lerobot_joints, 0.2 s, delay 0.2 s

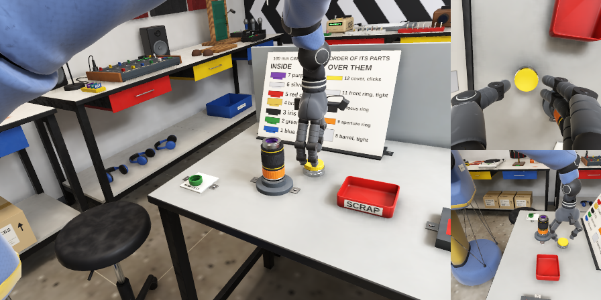R joints -45 126 21 99 -57 20 -44, 717 -595 63, 0 1 -100, -98 18 0, 59, tips 0 -41 176, 15 41 178, -15 41 178. Torso joints 564. Camera -86 -674 468, 83 35 -43, 33 -93 -12
{"j1.pos": -45.1, "j2.pos": 126.3, "j3.pos": 21.1, "j4.pos": 98.8, "j5.pos": -56.5, "j6.pos": 20.0, "j7.pos": -43.8, "grip.pos": 39, "thumb_x.pos": 0.0, "thumb_y.pos": -41.2, "thumb_z.pos": 176.2, "index_x.pos": 15.2, "index_y.pos": 40.6, "index_z.pos": 178.1, "middle_x.pos": -15.2, "middle_y.pos": 40.5, "middle_z.pos": 178.2, "t1.pos": 563.8}

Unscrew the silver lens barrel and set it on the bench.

{"j1.pos": -42.9, "j2.pos": 123.5, "j3.pos": 27.4, "j4.pos": 99.5, "j5.pos": -65.8, "j6.pos": 20.3, "j7.pos": -1.4, "grip.pos": 40, "thumb_x.pos": 0.0, "thumb_y.pos": -41.4, "thumb_z.pos": 176.2, "index_x.pos": 15.2, "index_y.pos": 41.0, "index_z.pos": 178.2, "middle_x.pos": -15.2, "middle_y.pos": 40.5, "middle_z.pos": 178.2, "t1.pos": 562.6}
